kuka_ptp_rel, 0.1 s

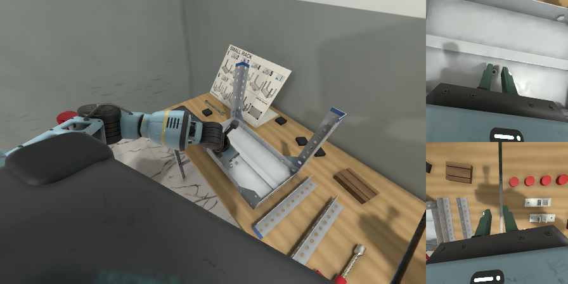R joints 111 85 -88 127 78 -85 -123, 408 -420 237, 32 -10 -94, -27 -96 1, 26. L joints 80 43 -88 105 44 -55 -138, 532 155 40, 48 -23 -85, -49 -87 -4, 20. Torso joints 478. Base. Head 28 49. Camera 133 37 576, 58 31 -75, 47 -88 0

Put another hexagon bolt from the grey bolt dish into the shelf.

L: PTP_REL {A1 -1.27, A2 0.19, A3 0.21, A4 3.79, A5 -8.97, A6 -2.64, A7 4.63}
